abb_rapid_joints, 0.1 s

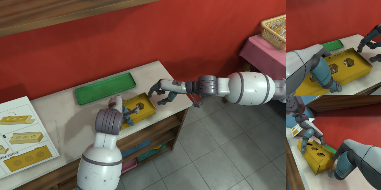R joints 104 56 -78 110 53 -21 40, 802 -80 57, 27 48 -84, 75 44 49, 25, tips 22 26 154, 22 87 154, 9 54 93. L joints 78 30 -32 107 42 -81 43, 813 79 41, 0 -35 -94, -100 9 -3, 104, tips 19 3 153, 28 -129 154, 5 -113 155. Torso joints 284. Base. Camera 397 222 782, 51 -29 -81, -51 -86 -1
T_ROB_R: MoveAbsJ [103.9,55.5,-78.4,109.8,53.3,-21.4,39.7], vmax, fine, tool0;
T_ROB_R: g_MoveTo 24.5;
T_ROB_R: Set_thumb [21.6,25.6,153.5];
T_ROB_R: Set_index [22.3,86.6,154.3];
T_ROB_R: Set_middle [8.7,54.4,93.0];
T_ROB_L: MoveAbsJ [77.9,29.5,-31.9,106.9,41.9,-81.0,43.3], vmax, fine, tool0;
T_ROB_L: g_MoveTo 104.0;
T_ROB_L: Set_thumb [19.5,3.4,152.6];
T_ROB_L: Set_index [28.4,-129.1,153.6];
T_ROB_L: Set_middle [5.2,-112.8,155.0];
Set_torso [284.2];
Set_base [0.0,0.0,0.0];

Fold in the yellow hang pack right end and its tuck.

T_ROB_R: MoveAbsJ [106.6,55.1,-81.7,108.5,59.1,-19.0,34.7], vmax, fine, tool0;
T_ROB_R: g_MoveTo 26.6;
T_ROB_R: Set_thumb [21.7,25.9,153.5];
T_ROB_R: Set_index [21.3,92.3,155.3];
T_ROB_R: Set_middle [8.7,54.4,92.8];
T_ROB_L: MoveAbsJ [77.8,29.3,-32.2,106.7,41.7,-80.9,43.3], vmax, fine, tool0;
T_ROB_L: g_MoveTo 88.7;
T_ROB_L: Set_thumb [24.8,-25.3,153.8];
T_ROB_L: Set_index [28.4,-122.1,155.3];
T_ROB_L: Set_middle [6.0,-107.1,154.8];
Set_base [0.0,0.1,0.0];
